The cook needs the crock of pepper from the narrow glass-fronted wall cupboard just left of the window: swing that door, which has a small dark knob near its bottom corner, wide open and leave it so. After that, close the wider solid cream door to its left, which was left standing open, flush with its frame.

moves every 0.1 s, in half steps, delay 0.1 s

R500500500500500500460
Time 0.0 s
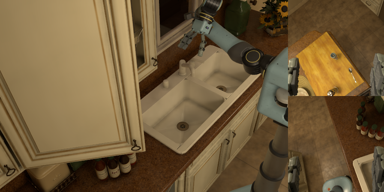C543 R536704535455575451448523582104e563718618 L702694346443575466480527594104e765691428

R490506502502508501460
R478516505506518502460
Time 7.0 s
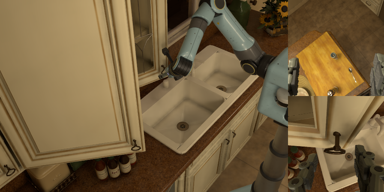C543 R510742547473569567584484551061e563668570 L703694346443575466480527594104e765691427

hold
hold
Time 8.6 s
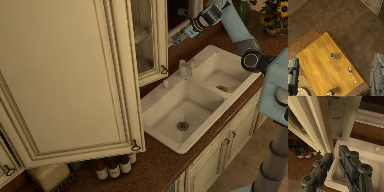C543 R521702563434571523533500594000e581694619 L703694346443575466480527594104e765691427

R461436548490462502500
R452448541487460503500
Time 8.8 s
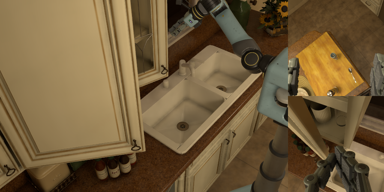C543 R518696567431571514524503597000e580698621 L702694346443575466480527594104e765691427

R442464528487460503500
R439478515489462504500
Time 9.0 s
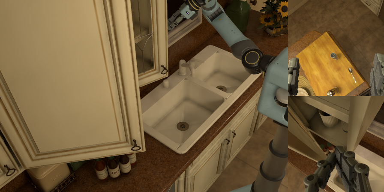C543 R512690572430571497506509599000e572709622 L702694346443575466480527594104e765691427

R447490499490464502500
R463496483493466502500
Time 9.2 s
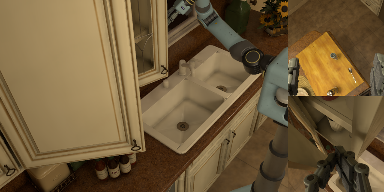C543 R506689572430570485492513599000e566715620 L702694346443575466480527594104e765691427

R485500470497472503500
R506502461499478504500
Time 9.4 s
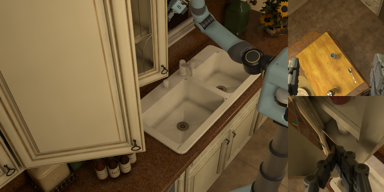C543 R504689569432569477482514597000e563718618 L702694346443575466480527594104e765691427

R519504448501482506500
R523508436499484507500
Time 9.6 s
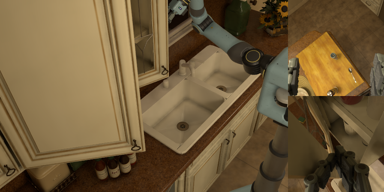C543 R506690565432568472475514596000e562719617 L702694346443575466480528594104e765691427

R527512419498482509500
R527514406498480512500
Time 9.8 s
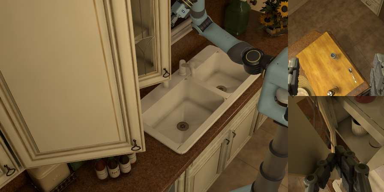C543 R509691557431565468469513594000e560720616 L702694346443575466480528594104e765691428

R522516399498478512500
R517514396496476515500
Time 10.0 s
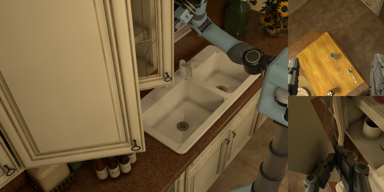C543 R511693546431562463461512592000e560719616 L702694346443575466480528594104e765691427

R508514394495474516500
R498514391493474518500
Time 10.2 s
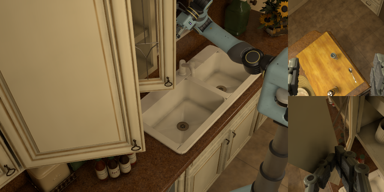C543 R512694536431558456453510588000e560718616 L702694346443575466480528594104e765691428

R487516392491474518500
R480514394489476520500
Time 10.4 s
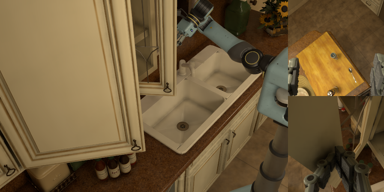C543 R511695527431554451447509584000e561716616 L702694346443575466480528594104e765691428

R472514403487478520500
R468512418488480518500
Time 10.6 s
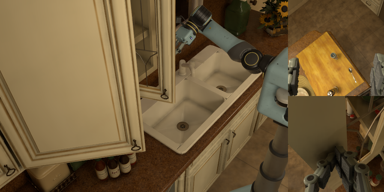C543 R509697517432547444440508579000e560715615 L702694346443575466480528594104e765691428

R473510435489484517500
R475508452492488514500
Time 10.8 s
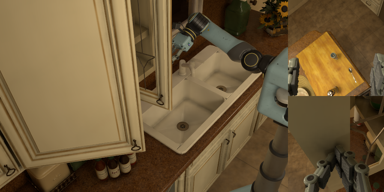C543 R506699507434540436433507574000e557716612 L702694346443575466480527594104e765691427

R482506465492492509500
R484506475494494508500
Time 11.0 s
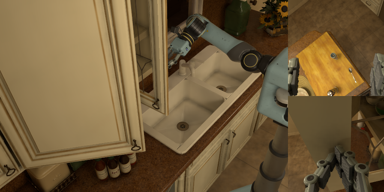C543 R504700504435536433430507571000e555717611 L702694346443575466480527594104e765691427

R491504485
R497500495499498502500
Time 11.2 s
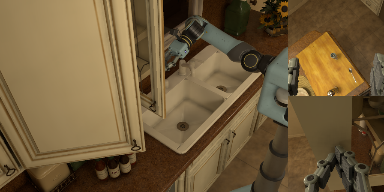C543 R503701502435533432429506570000e554718610 L702694346443575466480527594104e765691428

hold
R502498501
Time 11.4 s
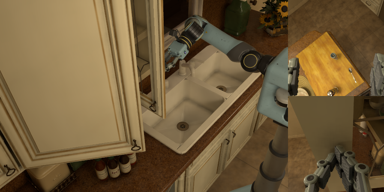C543 R503700502435534432429506570000e554717610 L702694346443575466480527594104e765691427

hold
hold
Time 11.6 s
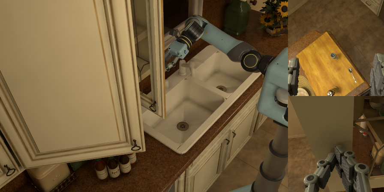C543 R503700502435533432429506570000e554717610 L702694346443575466480527594104e765691427

R513500506503502500500
R529502508504502501500
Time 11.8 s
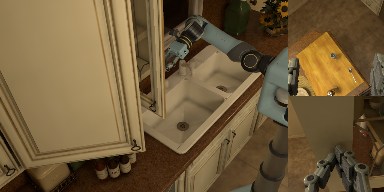C543 R503701502435534432429506571000e555717611 L702694346443575466480527594104e765691427

R547514499506500502500
R552534483505498504500e460566470
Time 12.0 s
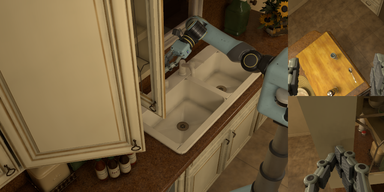C543 R508701502434535433430504571000e553720610 L702694346443575466480527594104e765691427

R550556463503496505500e463558470
R541574446499494504500e470546473
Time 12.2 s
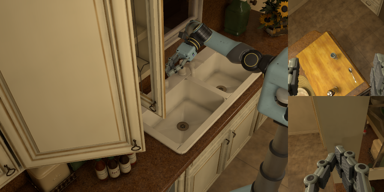C543 R513706499435534432429502570000e549727606 L703694346443575466480527594104e765691428

R522586441497494503500e479538478
R507590444494494501500e467582458 L502498501
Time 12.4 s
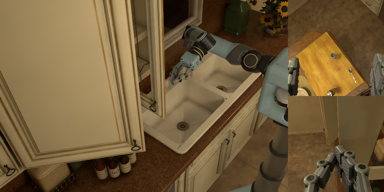C543 R516715493435533431427501569000e547730604 L702694346443575466480527594104e765691427

R490592448493498499500e461640430
R476596450491504498500e472682411
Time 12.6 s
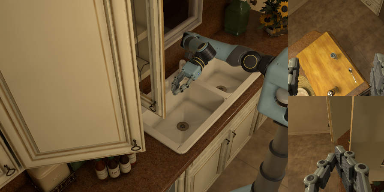C543 R516725487436531429427503568000e543744598 L703694346443575466480527594104e765691428

R470590455493510499500e495696388
R471582459493514499500
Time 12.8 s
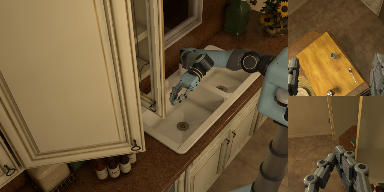C543 R512734483434529430429505570000e542763587 L702694346443575466480528594104e765691428

R473574460491518498500
R470570458491522495500
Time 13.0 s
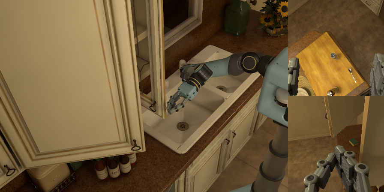C543 R509742479431527433433508573000e546781575 L702694346443575466480527594104e765691428

R458568451491526495500
R444568442491530492500
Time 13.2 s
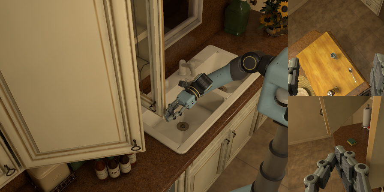C543 R506749474426526439439512579000e555796558 L702694346443575466480528594104e765691428

R431564432491532492500
R427558428489532494500
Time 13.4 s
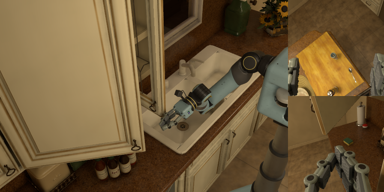C543 R499756467420527446449516584000e564804542 L702694346443575466480528594104e765691428

R426552423489532494500
R430546418487532494500
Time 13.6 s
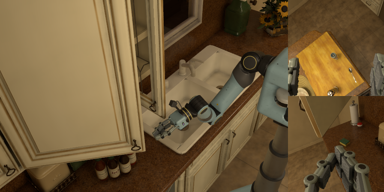C543 R491762460415527454459521589000e571805529 L702694346443575466480528594104e765691428

R447536406487530497500
R467524397487530500500 L500500500
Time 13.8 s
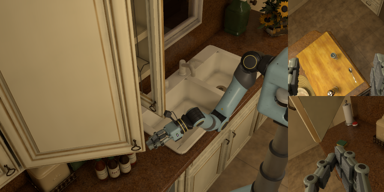C543 R485766451411527462469525592000e575803517 L702694346443575466480528594104e765691428

R484496392491530505500
R490466397494528508500
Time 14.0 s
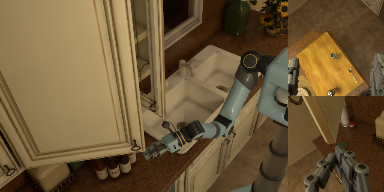C543 R483767440408525471478528593000e580798505 L702694346443575466480528594104e765691428

R476438424496528512500
R456422462496528515500
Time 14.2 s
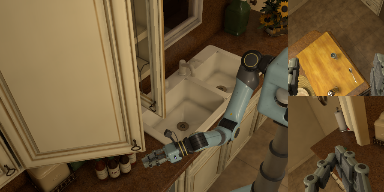C543 R482762430404521480486529595000e580790495 L703694346443575466480528594104e765691428

R449438505497526516500
R460468537497524513500
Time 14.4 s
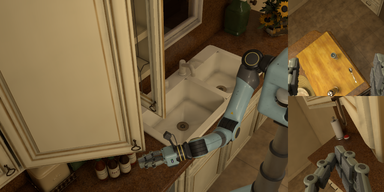C543 R478756429402517487492529595000e579786492 L703694346443575466480527594104e765691427

R470492556498520512500
R477496561498516512500
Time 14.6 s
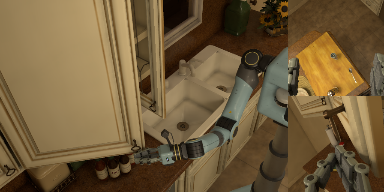C543 R474754435401511496500530595000e576783492 L702694346443575466480527594104e765691427

R472498573500516510500
R467496586498518512500
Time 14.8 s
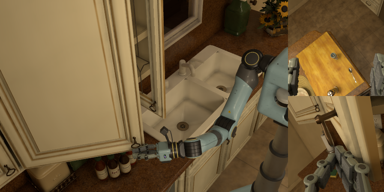C543 R472754441400508501503530595000e574786495 L703694346443575466480527594104e765691428

R459494598499522514500
R455494600499522517500
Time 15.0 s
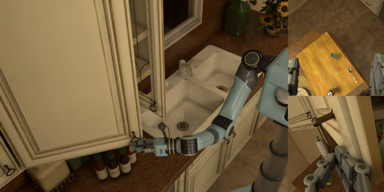C543 R469754448400504506507531595000e573787497 L702694346443575466480527594104e765691427

R451496599499522520500
R448496597501520521500
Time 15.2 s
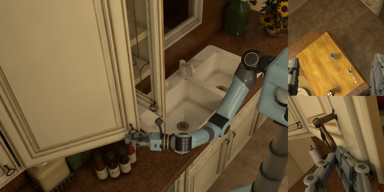C543 R463753461401496516514532594000e568790504 L702694346443575466480527594104e765691427

R442496594502518522500
R439494592501516524500
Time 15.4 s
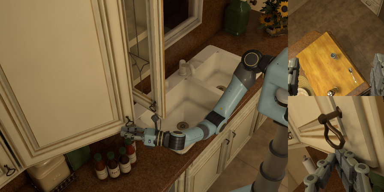C543 R459753468403490521517532593000e566790507 L702694346443575466480527594104e765691427

R437492588503516525500
R435492587503514525500
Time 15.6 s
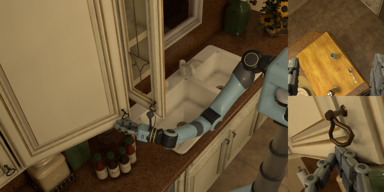C543 R452752478405482526519533592000e562790513 L702694346443575466480527594104e765691427

R437490575502510522500
R442492566503506518500
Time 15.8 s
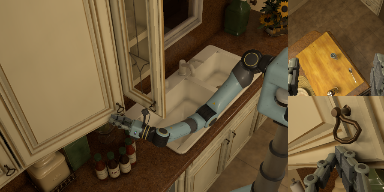C543 R444751488409471530520534592000e555788519 L702694346443575466480527594104e765691427

R452494554504502511500
R462496544503500505500
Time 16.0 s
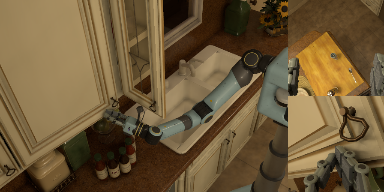C543 R438751494411466531519533592000e552786523 L702694346443575466480527594104e765691427

R472496531500500503500
R478496524
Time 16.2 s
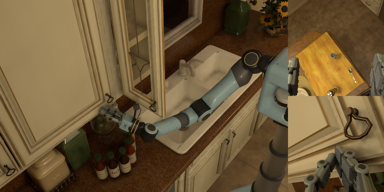C543 R435750497411465531519533592000e550784525 L702694346443575466480527594104e765691427

R486498514
hold
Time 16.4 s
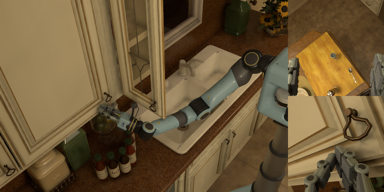C543 R433750499412465531519533592000e549783525 L702694346443575466480527594104e765691427

hold
hold
